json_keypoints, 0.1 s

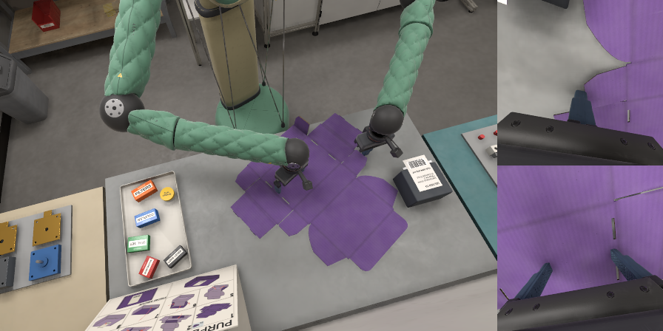R 753 -257 865, 0 0 -100, 18 -98 0, 110. L 820 29 872, 0 1 -100, -25 -97 -1, 0. Base. Camera 1020 -513 1802, -38 16 -91, 53 84 -8
{"right": {"points": [753.0, -257.0, 984.9, 741.3, -193.2, 864.9, 764.6, -320.9, 864.9]}, "left": {"points": [819.8, 27.6, 992.0, 817.2, 19.0, 871.9, 822.1, 38.3, 872.1]}, "base": [0.0, 0.0, 0.000]}

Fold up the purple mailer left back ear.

{"right": {"points": [751.7, -256.1, 976.0, 739.8, -192.2, 856.1, 762.8, -320.1, 856.0]}, "left": {"points": [812.9, 21.6, 1003.1, 816.3, 12.6, 883.1, 821.3, 32.0, 883.5]}}
